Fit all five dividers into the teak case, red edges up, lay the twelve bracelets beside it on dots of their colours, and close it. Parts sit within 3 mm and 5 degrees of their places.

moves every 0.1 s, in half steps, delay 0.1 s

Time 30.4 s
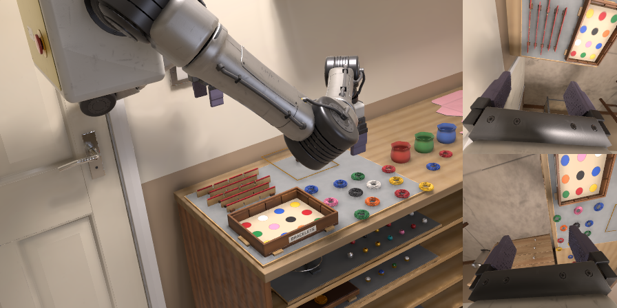C525 R556643549500600500451500587094e533598471 L473632621500600500548500413094e397612604

hold
B504500494
B514500479
B526501460
B534502447
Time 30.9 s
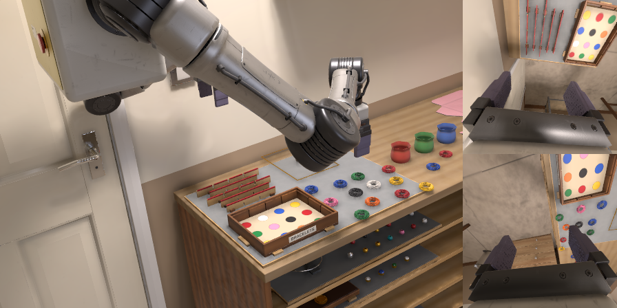C525 R560644546500600500455500589094e534598469 L479632621500600500545500411094e401612606

B535503446
B528504456
B516503475
hold
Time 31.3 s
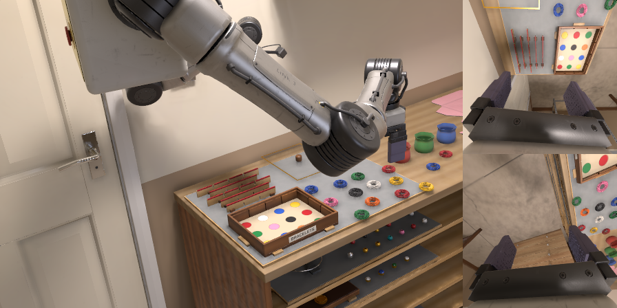C525 R577643535500600500468500595094e539598462 L507632621500600500532500405094e428612616

hold
hold
hold
hold
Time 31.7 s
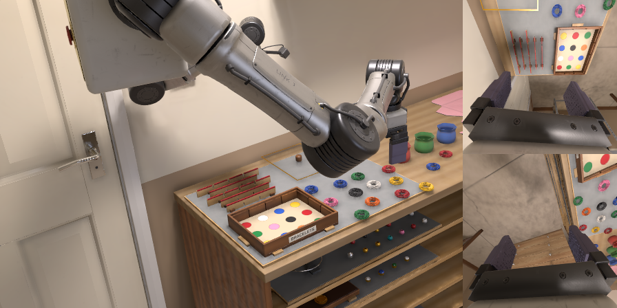C525 R576643535500600500468500595094e540598462 L507632621500600500532500405094e430612617

hold
R500502500 L500502500
R500510500e500510500 L500510500e500510500
R500526500e500528500 L500526500e500528500
R499544499e500542500 L499544499e500542500
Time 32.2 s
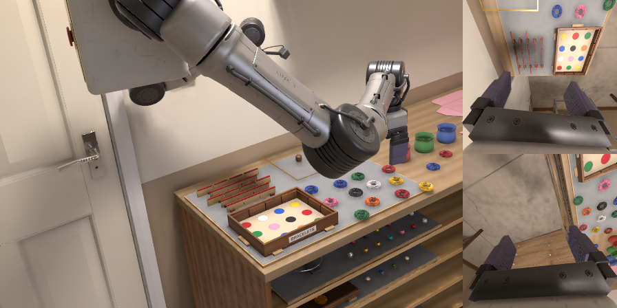C525 R577645535500600500468500595094e540599462 L508633621500600500532500405094e430613617

R499554499e499548501 L500554500e499546499
R500554500e499546501 L500554500e497546497
R500548500e499544501 L500548500e499544499
R500542500e500542500 L500542500e500542500
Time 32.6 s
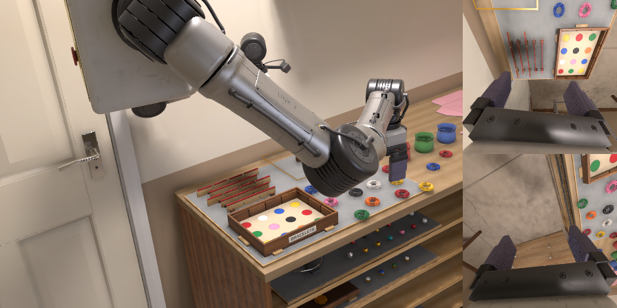C525 R576655535500600500468500595094e539608462 L508644621500600500532500405094e430622617

R500538500e500542500 L500538500e501540501
R500532500e503540500 L500530500e503542503
Re504528499 L500516500e503528503
hold
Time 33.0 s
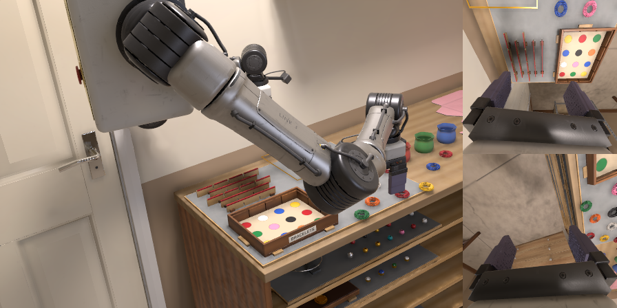C525 R576663535500600500468500595094e539617462 L507652620500600500532500405094e430630617

R501498501
hold
hold
L500502500
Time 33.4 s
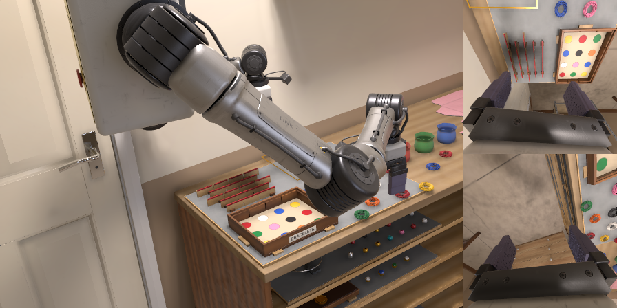C525 R576663535500600500468500595094e540618462 L508651621500600500532500405094e430632617

L497508500499498499500
L493526501497496497500e486514472
L483554502496492496500e472528442
L466582501496486493500e456536416
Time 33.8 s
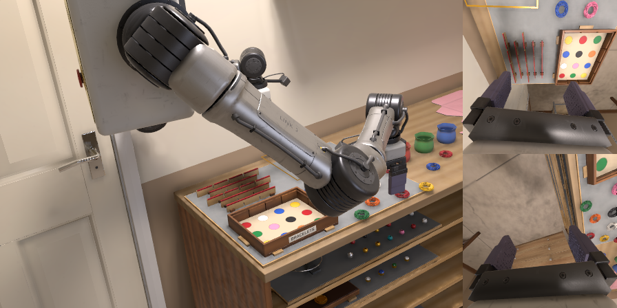C525 R576663535500600500468500595094e540618462 L507655621501600499534498406094e429633615

L442602504497482494500e441536397
L416612506500480500500e433528385
L401608504504482504500e436518388
L402590502505486506500e445508404
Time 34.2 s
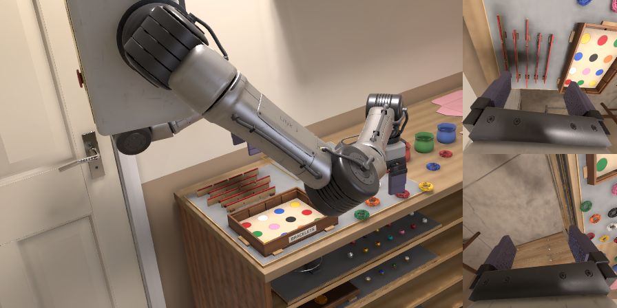C525 R576663535500600500468500595094e540618462 L494675622504600497546496411094e418639596

L422564501504490507500e461502430
L456532499503494506500e480500464
L487510501
hold
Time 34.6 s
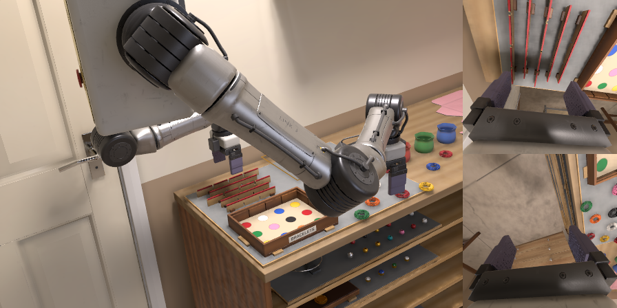C525 R576663535500600500468500595094e540618462 L480687622500600500551500414094e410640581

hold
hold
L504530502500500500460
L507558502500500500460
L508568500500500500460
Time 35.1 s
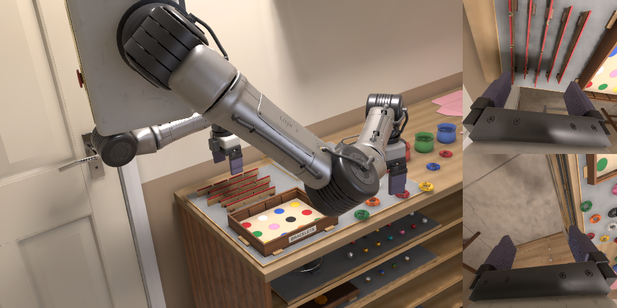C525 R576663535500600500468500595094e540618462 L481689622500600500551500414094e410641581

L507558499501500499460
L506534500501500499460
L503514500500500500460
L501500501500500500460
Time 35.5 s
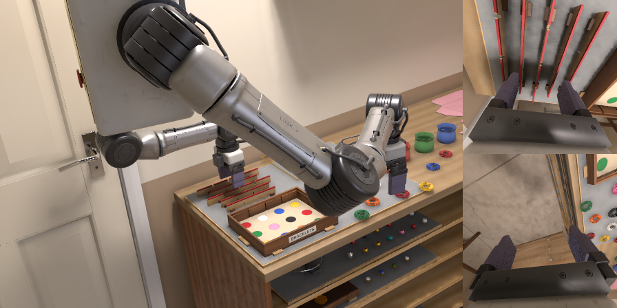C525 R576663535500600500468500595094e540618462 L482700622500600500551500414065e413641580

L500500500500500500468
hold
hold
hold
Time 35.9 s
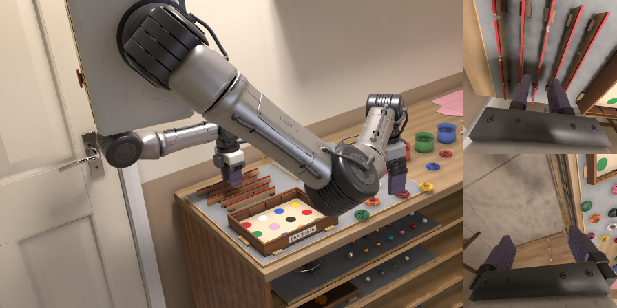C525 R576663535500600500468500595094e540618462 L482701622500600500551500414029e413641580

hold
L515520513
L527540524
L526548522
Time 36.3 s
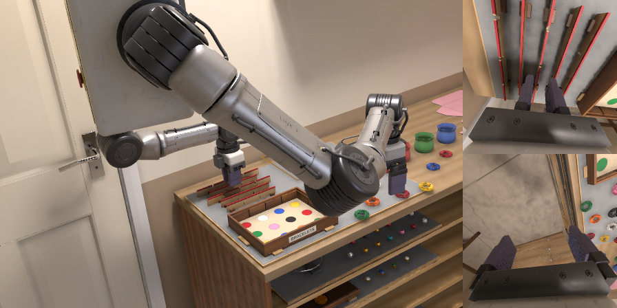C525 R576663535500600500468500595094e540618462 L483702623500600500551500414024e414642581

L512540510500500500476
L501526501
L501512499
hold
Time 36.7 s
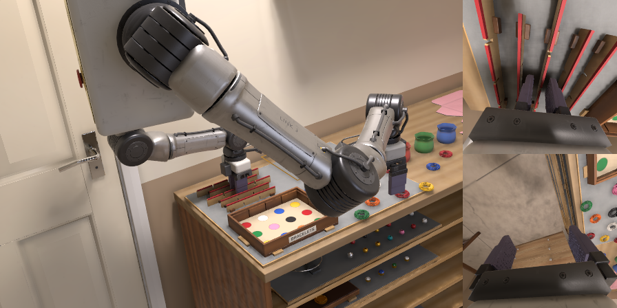C525 R576663535500600500468500595094e540618462 L486710626500600500551500414024e420642584

hold
hold
hold
hold
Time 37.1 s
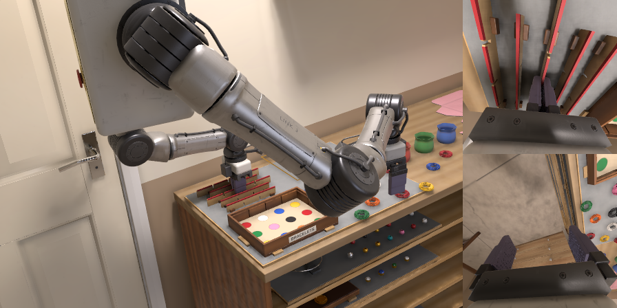C525 R576663535500600500468500595094e540618462 L487711626500600500551500414002e420643583

hold
L500462500
L503426494
L520424468
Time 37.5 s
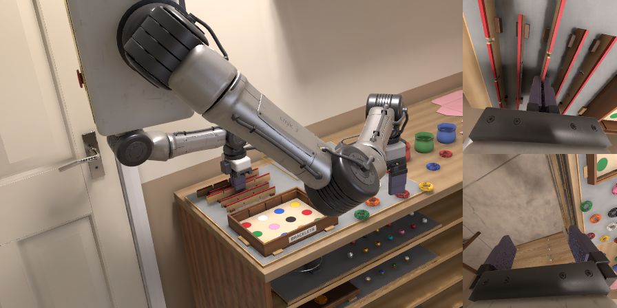C525 R576663535500600500468500595094e540618462 L487706626500600500551500414002e420642583

L538446435499500501500
L555474406
L560492399499500501500
L560502399
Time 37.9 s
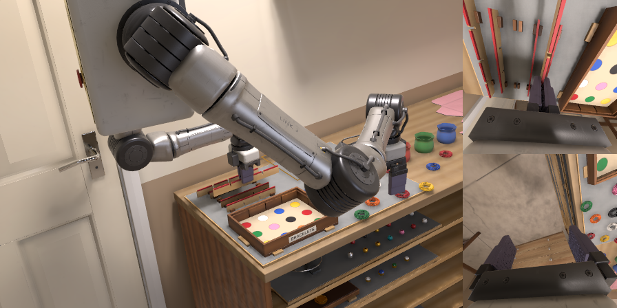C525 R576663535500600500468500595094e540618462 L495696612500600500551500414002e421643578

L560504399499500501500
L561504398499500501500
L560504399499500501500
L558504401499500501500
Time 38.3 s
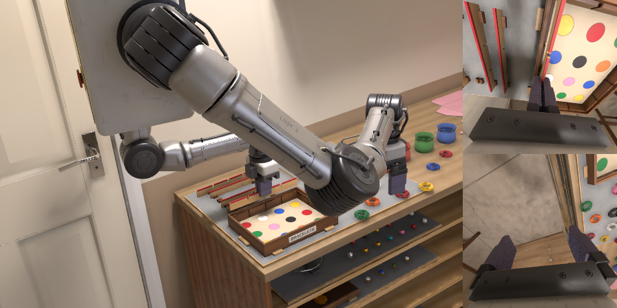C525 R576663535500600500468500595094e540618462 L507697591498600499551500414002e430645567

L557504405499500501500
L549502417499500501500
L537500437499500501500
L520500466
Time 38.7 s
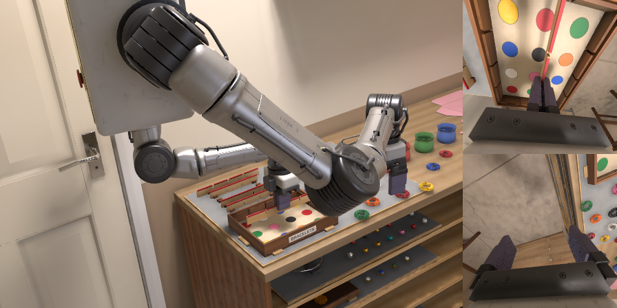C525 R576663535500600500468500595094e540618462 L518698573497600498551500414002e439644557

L508500488
hold
hold
L500512500
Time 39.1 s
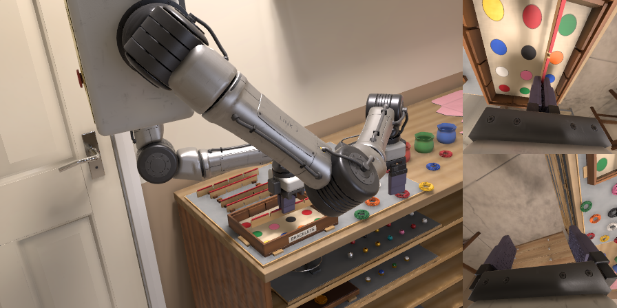C525 R576663535500600500468500595094e540618462 L520698570497600498551500414002e442644555

L499520501
L500516503
L504506504
L504504502501500499500
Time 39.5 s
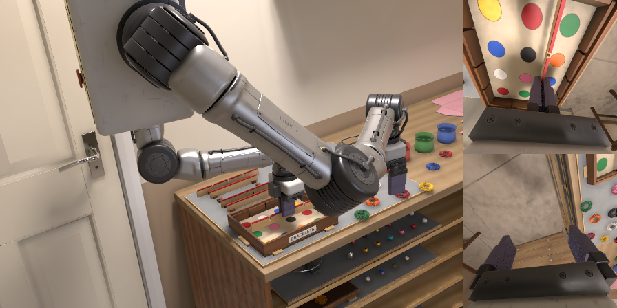C525 R576663535500600500468500595094e540618462 L520700570497600498551500414002e442644555

L503504500503500497500
L500506500502500496500
L500508500502500496500
L499512499
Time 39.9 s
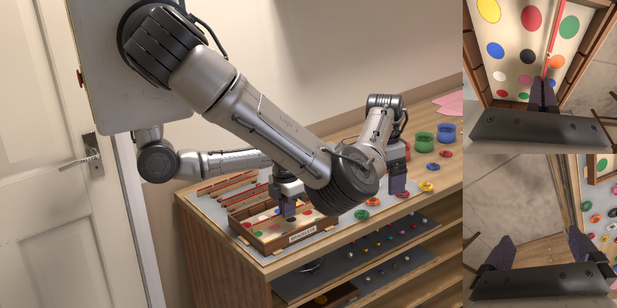C525 R576663535500600500468500595094e540618462 L520701570499600499551500414002e442644556

L499516499
L500522500
L499528501
L499526501
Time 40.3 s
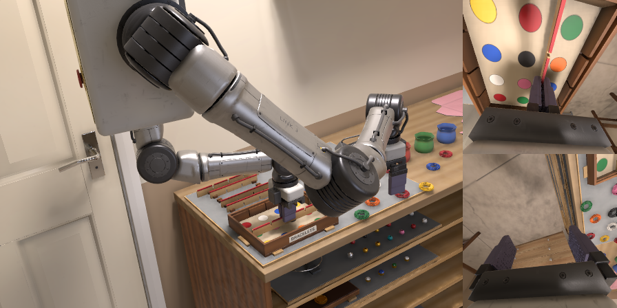C525 R576663535500600500468500595094e540618462 L520705570500600500551500414002e441644556

L500520500501500499512
L500510500
hold
hold
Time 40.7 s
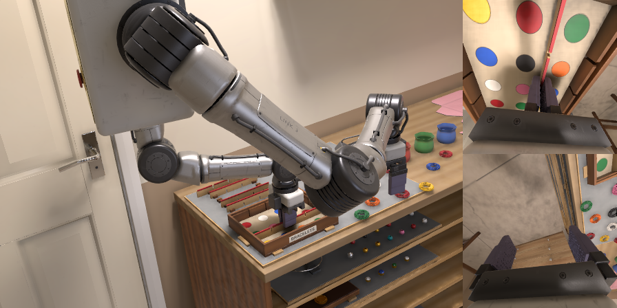C525 R576663535500600500468500595094e540618462 L520709570500600500551500414010e442644556

hold
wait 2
L498462504
L492428512
L471434543
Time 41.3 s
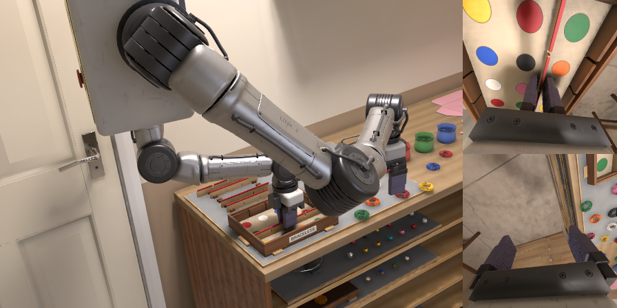C525 R576663535500600500468500595094e540618462 L520706570500600500551500414014e441644556

L447466575499500501510
L432490597
L430500599
L432506597
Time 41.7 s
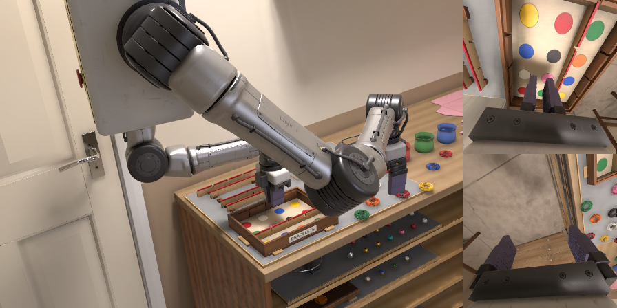C525 R576663535500600500468500595094e540618462 L511697583500600500551500414014e433645561

L432508597
L432506600
L433506599
L433506599
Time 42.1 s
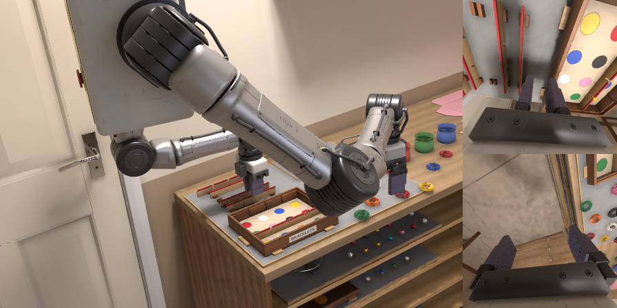C525 R576663535500600500468500595094e540618462 L497698603500600500551500414024e422644572

L432506597
L432506597
L435506595
L442506582e474486537
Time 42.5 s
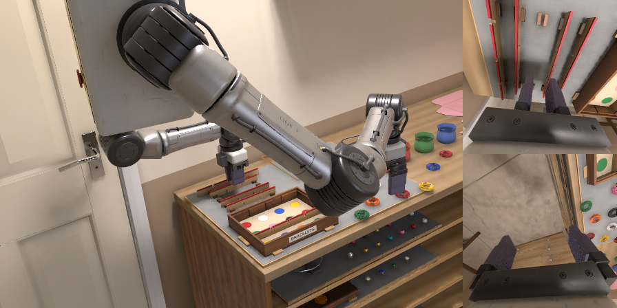C525 R576663535500600500468500595094e540618462 L483699624500600500551500414024e413641583

L454504566
R501500499 L474502537
hold
hold
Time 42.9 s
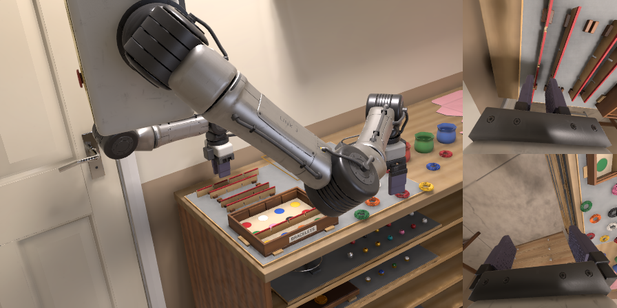C525 R576663535500600500468500595094e540618462 L474700637500600499551500414024e409639590

hold
hold
L515522511
L527544521
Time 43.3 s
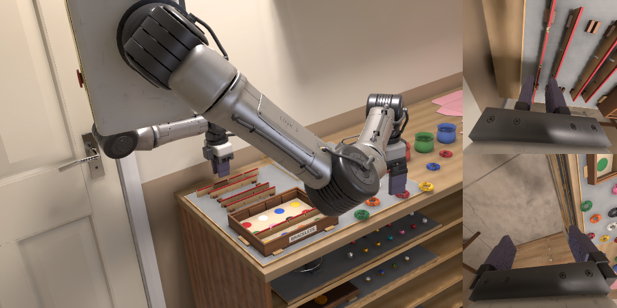C525 R576663535500600500468500595094e540618462 L473700637500600500551500414024e409639590

L526550520
L514540509500500500476
L501526501
L500512500
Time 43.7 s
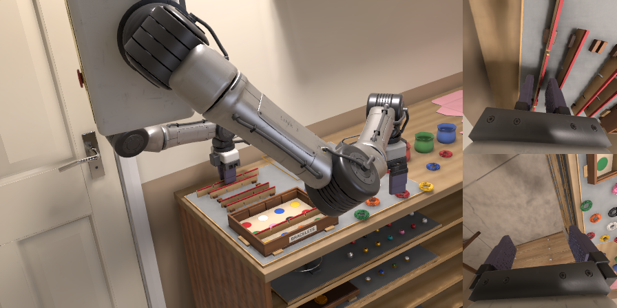C525 R577663535500600500468500595094e540618462 L478709641500600499551500414024e416640593

hold
hold
hold
hold
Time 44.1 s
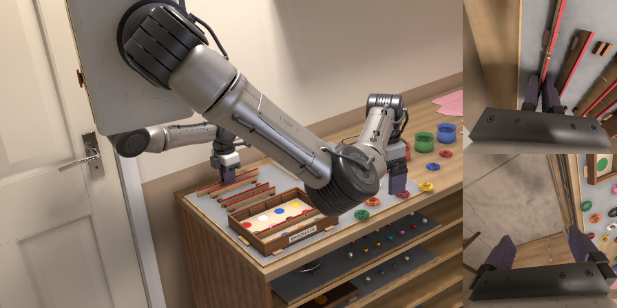C525 R576663535500600500468500595094e540618462 L478711641500600500551500414007e417640593

hold
hold
L500466500
L502434496
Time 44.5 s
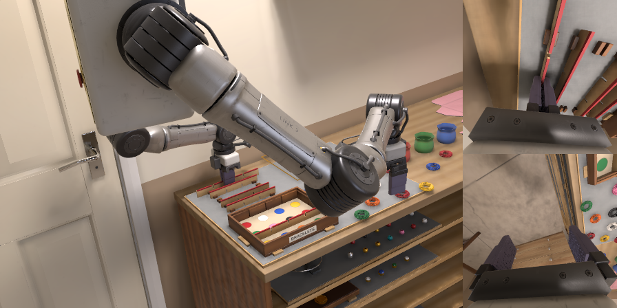C525 R576663535500600500468500595094e540618462 L478710641500600500551500414002e417640593

L515426475
L531442448
L548468422
L552490412500500503500
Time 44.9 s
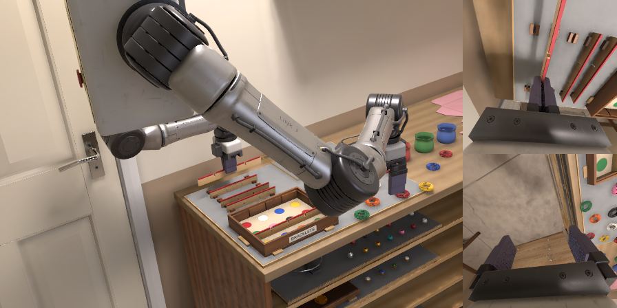C525 R576663535500600500468500595094e540618462 L482697634500600500551500414002e414640590

L555502409
L555502409499500501500
L555502409
L554502408499500501500
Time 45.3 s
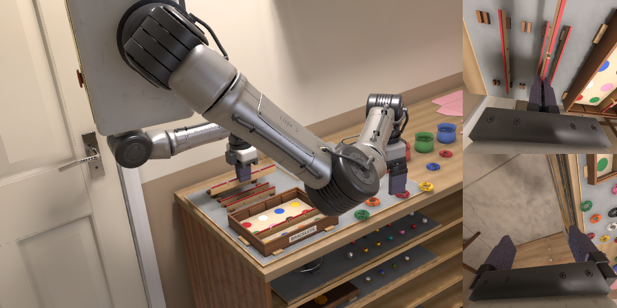C525 R576663535500600500468500595094e540618462 L493697615498600499552500414002e420643581

L554502408497500503500
L557502408
L555504412
L549504415499500501500
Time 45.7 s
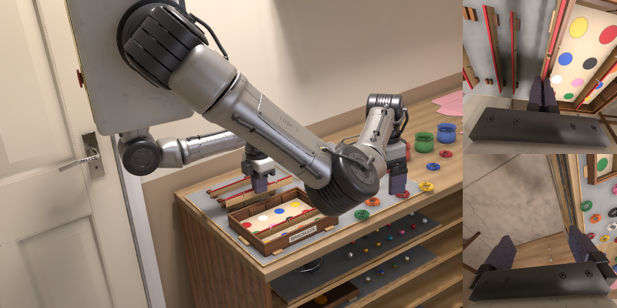C525 R576663535500600500468500595094e540618462 L504697596497600498551500414002e428644572

L542502427
L532500443
L518500470
L506500489
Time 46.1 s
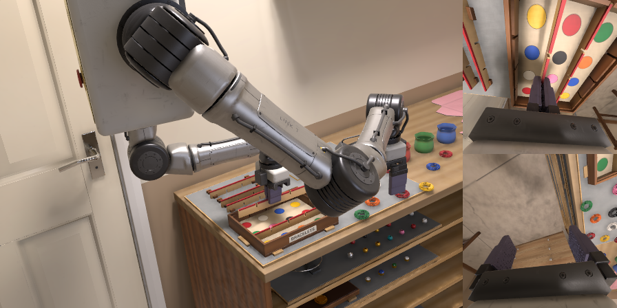C525 R576663535500600500468500595094e540618462 L512698582497600498552500414002e435645564

hold
hold
L501510501
L501520501
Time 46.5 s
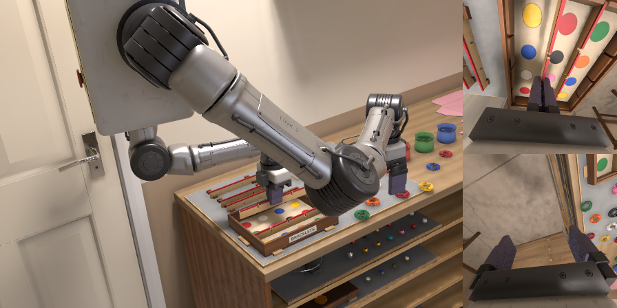C525 R576663535500600500468500595094e540618462 L513698582497600498552500414002e435645563

L503518503
L504508504
L503502503501502499500
L501502501503502497500
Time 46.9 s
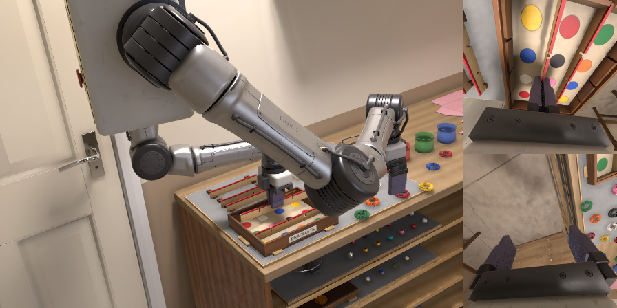C525 R576663535500600500468500595094e540618462 L513701582497600498551500414002e436645564

L500506500503500494500
L500508500503500494500
L500512500
L499516499
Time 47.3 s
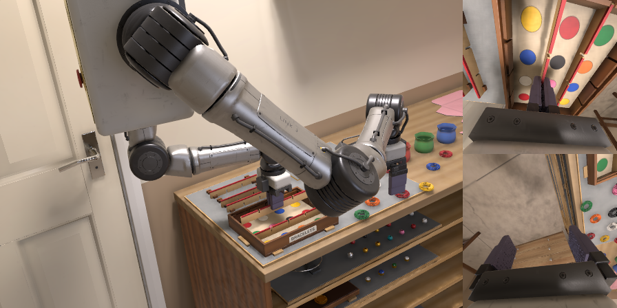C525 R576663535500600500468500595094e540618462 L513702582500600500551500414002e435645563

L500524500
L499530501
L500526500
L500520500500500500512
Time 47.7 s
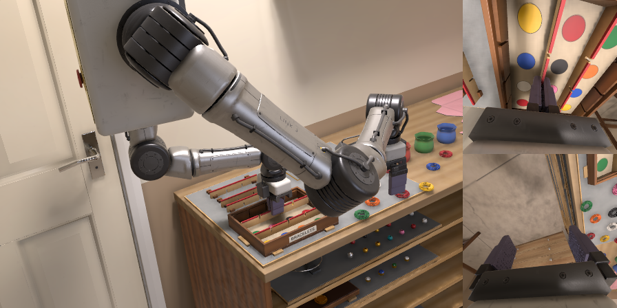C525 R576663535500600500468500595094e540618462 L513707582500600500551500414002e435645564

hold
hold
hold
hold
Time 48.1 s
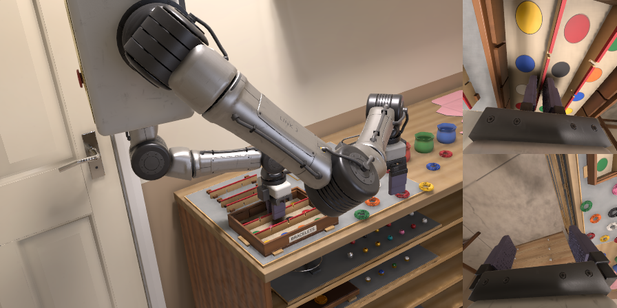C525 R576663535500600500468500595094e540618462 L513709582500600500551500414014e436645564

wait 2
L500470500
L496442504
L479440524
L460458548500500500510
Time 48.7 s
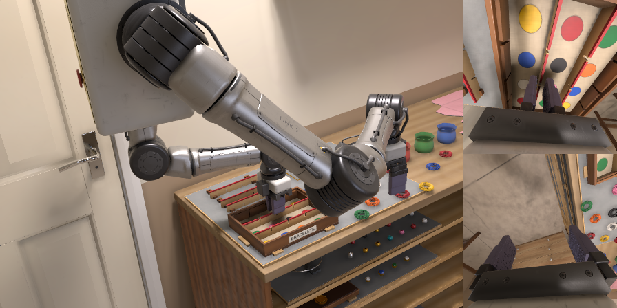C525 R576663535500600500468500595094e540618462 L513703583500600500551500414014e434645563

L443482565
L437502571e452496527
L437512571
L443512568
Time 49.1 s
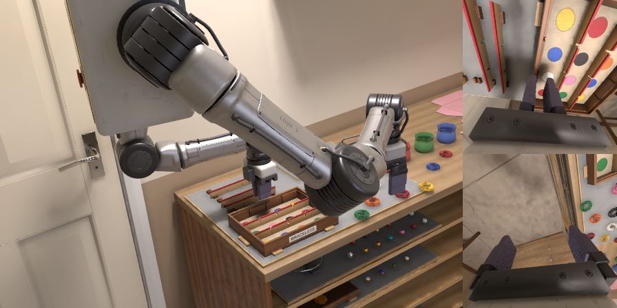C525 R576663535500600500468500595094e540618462 L503698594500600500551500414020e426644568

L452510557
L461508546
L478504526
hold
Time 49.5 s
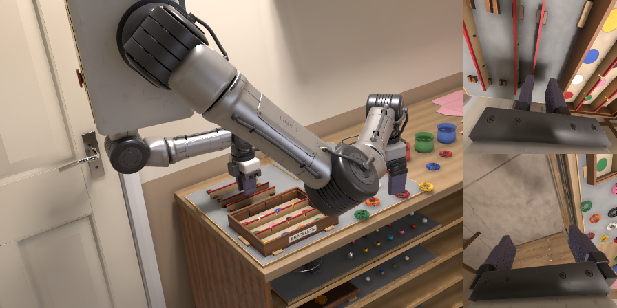C525 R576663535500600500468500595094e540618462 L493700606500600500551500414024e418643574

hold
hold
L515522511
L529544520
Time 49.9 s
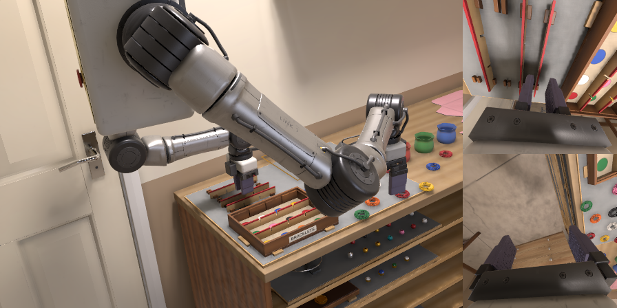C525 R576663535500600500468500595094e540618462 L492700608500600500551500414024e418643575

L527550518
L514540509500500500476
L501526501
L499512501
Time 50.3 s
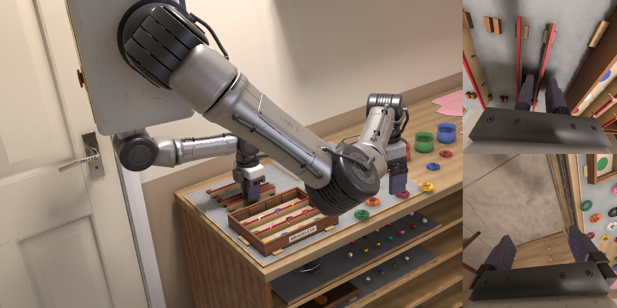C525 R577663535500600500468500595094e540618462 L496709611500600500551500414024e424644578

L500502500
hold
hold
hold
